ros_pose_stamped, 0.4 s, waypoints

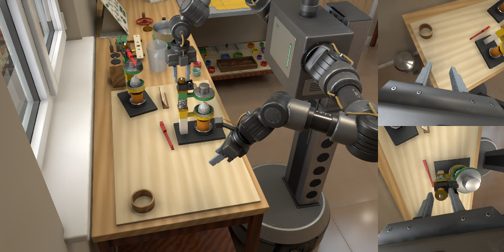R 538 16 302, 0 0 -100, -99 -14 0, 38. L 488 414 246, 47 -33 -82, -58 -82 0, 44. Base. Camera 701 1213 1046, -12 -76 -63, -99 17 -2
right_pose: {position: {x: 0.5377, y: 0.0159, z: 0.3024}, orientation: {x: 0.757, y: -0.654, z: -0.002, w: 0.000}}
right_gripper: {position: 0.0380}
left_pose: {position: {x: 0.4884, y: 0.4136, z: 0.2463}, orientation: {x: 0.909, y: -0.289, z: 0.286, w: 0.091}}
left_gripper: {position: 0.0439}
base: {forward: 0.0000, left: 0.0000, turn_left: 0.000}

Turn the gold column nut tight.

right_pose: {position: {x: 0.5381, y: 0.0164, z: 0.3018}, orientation: {x: 0.972, y: -0.235, z: 0.000, w: -0.002}}
left_pose: {position: {x: 0.4883, y: 0.4136, z: 0.2460}, orientation: {x: 0.909, y: -0.289, z: 0.286, w: 0.091}}
